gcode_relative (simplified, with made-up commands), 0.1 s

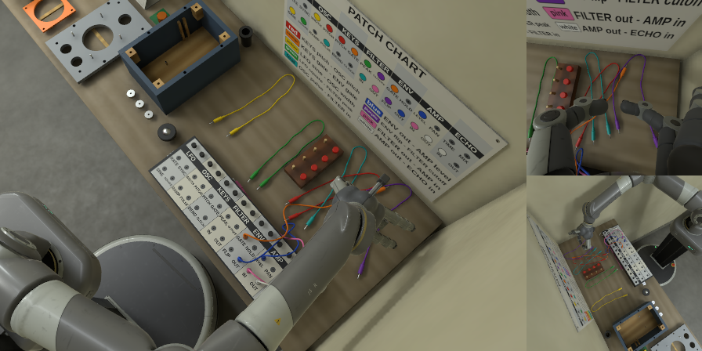R 677 -400 133, 52 7 -85, -2 -99 -10, 18, tips 0 -22 157, 30 125 157, 0 20 160, -30 124 157. Base. Camera 311 -425 1184, 23 22 -95, 66 -75 -2

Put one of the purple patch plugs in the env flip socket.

G91 G1 X0.3 Y0.4 Z-3.5 A-2.1 B3.2 C4.9 S18.1
